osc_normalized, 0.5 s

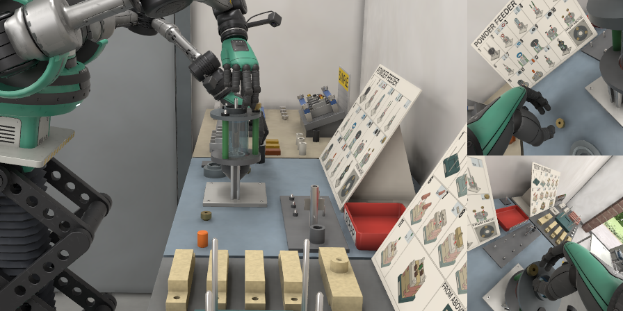R 480 11 221, 0 1 -100, 23 -97 -1, 25, tips 21 25 125, 24 66 125, 6 65 125, -10 40 66, -21 39 59. L 486 202 76, 1 1 -100, -100 2 -1, 28, tips 15 -25 124, 23 -68 125, 6 -69 125, -10 -40 66, -21 -39 59. Base. Camera 454 -1383 475, 0 97 -26, 100 0 1

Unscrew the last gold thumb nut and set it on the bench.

[0.202, -0.070, -0.002, 0.000, 0.000, 0.000, 0.55, -0.010, 0.002, 0.000, 0.000, 0.000, 0.000, 0.000, 0.000, 0.000, 0.000, 0.000, 0.000, 0.000, 0.000, 0.000, 0.000, 0.000, 0.000, 0.000, 0.000, 0.000, 0.40, 0.000, 0.000, 0.000, 0.000, 0.000, 0.000, 0.000, 0.000, 0.000, 0.000, 0.000, 0.000, 0.000, 0.000, 0.000, -0.002, -0.001, -0.002]
